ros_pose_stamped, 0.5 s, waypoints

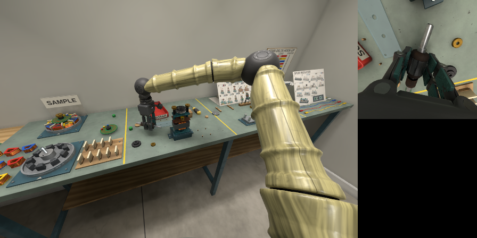R 738 -12 62, 0 0 -100, -84 54 0, 36. Base. Head -15 33. Camera 136 -24 479, 81 -22 -54, -27 -96 0
pose: {position: {x: 0.7379, y: -0.0124, z: 0.0622}, orientation: {x: -0.480, y: 0.877, z: -0.001, w: 0.001}}
gripper: {position: 0.0364}
base: {forward: 0.0000, left: 0.0000, turn_left: 0.000}
head: {pan: -0.270, tilt: 0.575}

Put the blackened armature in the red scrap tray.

pose: {position: {x: 0.8439, y: -0.0418, z: 0.1122}, orientation: {x: -0.309, y: 0.951, z: -0.002, w: 0.001}}
gripper: {position: 0.0265}
base: {forward: 0.0001, left: 0.0000, turn_left: 0.001}
head: {pan: -0.272, tilt: 0.575}
